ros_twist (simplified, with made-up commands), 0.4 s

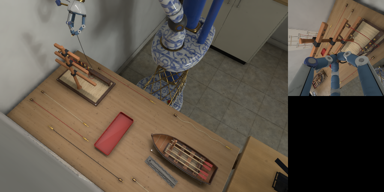R 493 -378 370, 66 16 -73, -75 2 -66, 4, tips 0 -6 144, 12 4 145, -11 4 146. Base. Camera 964 316 1152, -42 -22 -88, -55 83 6

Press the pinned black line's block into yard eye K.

twist: {linear: {x: 0.091, y: -0.035, z: -0.025}, angular: {x: 0.03, y: -0.03, z: -0.10}}
gripper: {position: 0.004}
thumb: {thumb_x: 0.000, thumb_y: 0.003, thumb_z: 0.000}
index: {index_x: 0.000, index_y: 0.000, index_z: 0.000}
middle: {middle_x: 0.000, middle_y: 0.000, middle_z: 0.000}
cmd_vel: {linear: {x: 0.000, y: 0.000}, angular: {z: 0.000}}
